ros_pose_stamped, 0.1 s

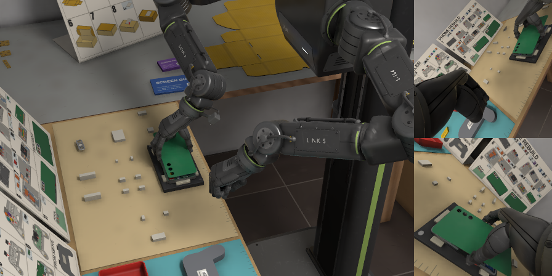R 438 -3 45, -1 0 -100, 100 -3 -1, 67, tips 13 -3 105, 21 79 106, 5 76 105, -8 36 47, -18 35 42. L 396 272 126, 0 0 -100, -92 39 0, 0, tips 18 -37 67, 14 -41 105, 5 -37 63, -9 -33 56, -19 -32 50. Base. Camera 749 1248 1084, -24 -75 -61, -95 31 0
right_pose: {position: {x: 0.4377, y: -0.0029, z: 0.0453}, orientation: {x: -0.718, y: -0.696, z: 0.004, w: 0.006}}
right_gripper: {position: 0.0674}
right_thumb: {thumb_x: 0.0128, thumb_y: -0.0027, thumb_z: 0.1050}
right_index: {index_x: 0.0206, index_y: 0.0786, index_z: 0.1055}
right_middle: {middle_x: 0.0054, middle_y: 0.0761, middle_z: 0.1054}
right_ring: {ring_x: -0.0084, ring_y: 0.0360, ring_z: 0.0468}
right_little: {little_x: -0.0183, little_y: 0.0350, little_z: 0.0424}
left_pose: {position: {x: 0.3963, y: 0.2723, z: 0.1260}, orientation: {x: 0.554, y: -0.833, z: 0.002, w: 0.001}}
left_gripper: {position: 0.0000}
left_thumb: {thumb_x: 0.0177, thumb_y: -0.0373, thumb_z: 0.0672}
left_index: {index_x: 0.0144, index_y: -0.0406, index_z: 0.1046}
left_middle: {middle_x: 0.0051, middle_y: -0.0366, middle_z: 0.0625}
left_ring: {ring_x: -0.0087, ring_y: -0.0334, ring_z: 0.0559}
left_little: {little_x: -0.0191, little_y: -0.0321, little_z: 0.0499}
base: {forward: 0.0000, left: 0.0000, turn_left: 0.000}

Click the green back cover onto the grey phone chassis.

right_pose: {position: {x: 0.4378, y: -0.0026, z: 0.0395}, orientation: {x: -0.718, y: -0.696, z: 0.007, w: 0.007}}
right_gripper: {position: 0.0529}
right_thumb: {thumb_x: 0.0137, thumb_y: 0.0070, thumb_z: 0.1062}
right_index: {index_x: 0.0196, index_y: 0.0708, index_z: 0.1063}
right_middle: {middle_x: 0.0053, middle_y: 0.0751, middle_z: 0.1053}
right_ring: {ring_x: -0.0086, ring_y: 0.0354, ring_z: 0.0467}
right_little: {little_x: -0.0180, little_y: 0.0350, little_z: 0.0424}
left_pose: {position: {x: 0.3964, y: 0.2721, z: 0.1261}, orientation: {x: 0.554, y: -0.833, z: 0.002, w: 0.001}}
left_thumb: {thumb_x: 0.0177, thumb_y: -0.0374, thumb_z: 0.0671}
left_index: {index_x: 0.0141, index_y: -0.0404, index_z: 0.1053}
left_middle: {middle_x: 0.0052, middle_y: -0.0361, middle_z: 0.0626}
left_ring: {ring_x: -0.0087, ring_y: -0.0334, ring_z: 0.0558}
left_little: {little_x: -0.0191, little_y: -0.0321, little_z: 0.0498}
base: {forward: 0.0000, left: 0.0001, turn_left: 0.000}
